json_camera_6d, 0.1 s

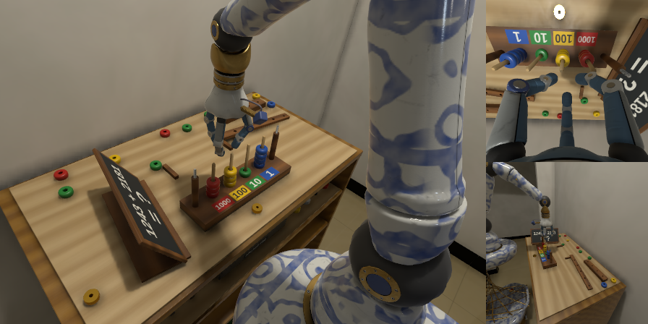R -43 -41 680, -10 76 65, -95 12 -28, 33, tips 0 -25 146, 21 12 146, -21 12 146. Base. Camera 570, 10 -76 -64
{"arm": {"position": [-0.043, -0.041, 0.680], "rotation": [0.289, 0.644, -0.709, -0.952, 0.115, -0.283], "gripper": 0.033, "thumb": [0.000, -0.025, 0.146], "index": [0.021, 0.012, 0.146], "middle": [-0.021, 0.012, 0.146]}, "base": [0.000, 0.000, 0.000]}

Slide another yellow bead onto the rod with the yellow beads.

{"arm": {"position": [-0.086, -0.059, 0.680], "rotation": [0.290, 0.646, -0.707, -0.951, 0.111, -0.289], "gripper": 0.050, "thumb": [0.000, -0.033, 0.146], "index": [0.029, 0.017, 0.146], "middle": [-0.029, 0.017, 0.146]}, "base": [0.000, 0.000, 0.000]}
